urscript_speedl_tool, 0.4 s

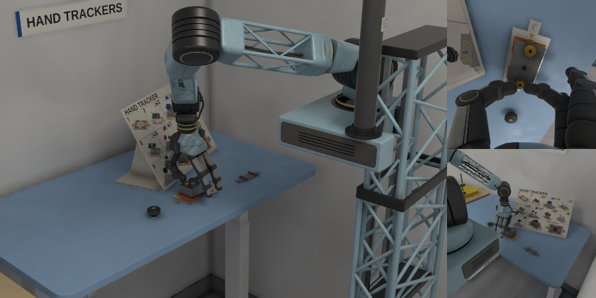R -115 882 1899, 0 100 0, 86 0 -51, 10, tips 0 -20 159, 30 95 177, 0 14 161, -30 95 176. Base. Camera 1791, 0 38 93, 100 0 0

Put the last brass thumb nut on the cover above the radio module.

speedl(in_tool([-0.004, -0.001, 0.003, 0.00, 0.01, 1.50]), a=5)
rq_move(255)
set_thumb([0.000, 0.000, 0.000])
set_index([0.000, 0.000, 0.000])
set_middle([0.000, 0.000, 0.000])
set_ring([0.000, 0.000, 0.000])
set_base([0.000, 0.000, 0.000])
